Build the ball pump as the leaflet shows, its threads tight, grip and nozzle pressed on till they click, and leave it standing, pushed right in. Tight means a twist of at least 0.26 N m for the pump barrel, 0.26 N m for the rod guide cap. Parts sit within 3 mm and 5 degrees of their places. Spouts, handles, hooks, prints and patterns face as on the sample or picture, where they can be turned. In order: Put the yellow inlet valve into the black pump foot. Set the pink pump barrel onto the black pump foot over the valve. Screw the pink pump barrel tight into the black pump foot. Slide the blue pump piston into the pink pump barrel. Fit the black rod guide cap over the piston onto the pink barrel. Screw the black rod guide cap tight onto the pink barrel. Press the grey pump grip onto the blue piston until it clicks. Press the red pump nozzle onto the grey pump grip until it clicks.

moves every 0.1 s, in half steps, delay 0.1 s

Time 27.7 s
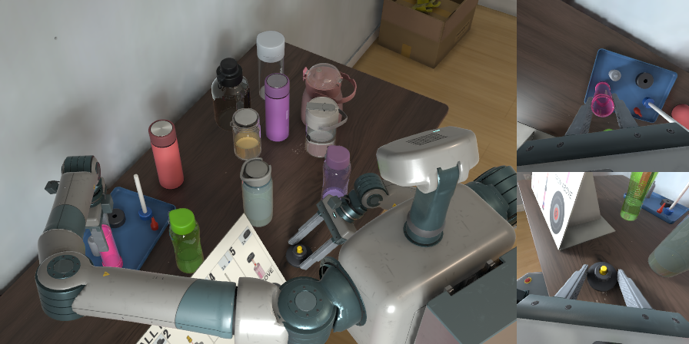C550 R520872490432570476466500594070e645856507 L400846486500600500497500600043e412762403

L533390502500526500500
L551372502500538500500
L561364502500544500500
L565364503500546500500
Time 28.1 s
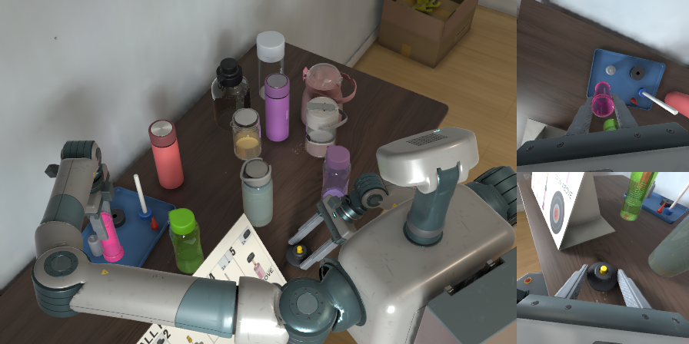C550 R520872490432570476466500594070e645856507 L403831487500600501508499600043e413755401

L569364504500548500500
L571364505498548499500e513440511
L573366504498550499500e515440518
L578374503498550499500e516440519
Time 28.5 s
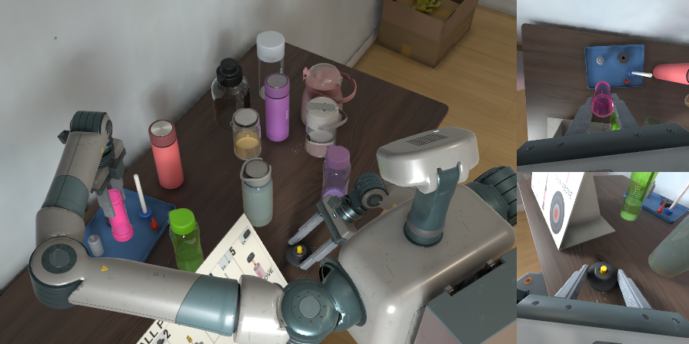C550 R520872490432570476466500594070e645856507 L415807487499600501537499593043e414744402

L586386504500552500500
L594402505500552500500
L602418506500552500500
L613440506498552499500
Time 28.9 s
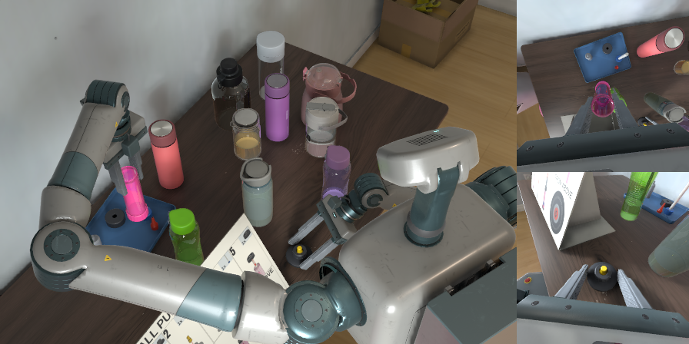C550 R520872490432570476466500594070e645856507 L428789488499600501561500579043e417736405

L619458506498552499500
L628480507498552499500e517474545
L633496509500552500500
L640516508500550500500
